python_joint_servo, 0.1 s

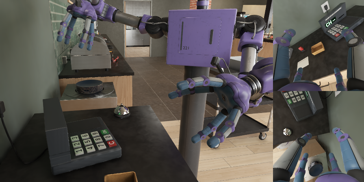R joints 22 104 116 -122 114 -81, 468 -525 1269, 28 -18 -94, -40 -91 5, 105, tips 0 -47 191, 78 3 190, 0 78 190, -78 1 190. L joints 31 -2 92 79 -94 85, 742 34 1102, 49 -78 -39, -78 -59 21, 195, tips 0 110 179, 110 0 179, 0 -110 179, -110 0 179. Camera 1302 70 1357, -89 -32 -32, -34 94 0
right.servo_j([0.390, 1.817, 2.029, -2.124, 1.994, -1.410])
right.gripper.move(0.105)
right.move_thumb(0.000, -0.047, 0.191)
right.move_index(0.078, 0.003, 0.190)
right.move_middle(0.000, 0.078, 0.190)
right.move_ring(-0.078, 0.001, 0.190)
left.servo_j([0.545, -0.039, 1.606, 1.377, -1.644, 1.485])
left.gripper.move(0.195)
left.move_thumb(0.000, 0.110, 0.179)
left.move_index(0.110, 0.000, 0.179)
left.move_middle(0.000, -0.110, 0.179)
left.move_ring(-0.110, 0.000, 0.179)

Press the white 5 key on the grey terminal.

right.servo_j([0.390, 1.817, 2.029, -2.123, 1.994, -1.410])
right.gripper.move(0.000)
right.move_thumb(0.000, 0.024, 0.163)
right.move_index(0.034, 0.005, 0.190)
right.move_middle(-0.001, 0.034, 0.190)
right.move_ring(-0.034, 0.004, 0.190)
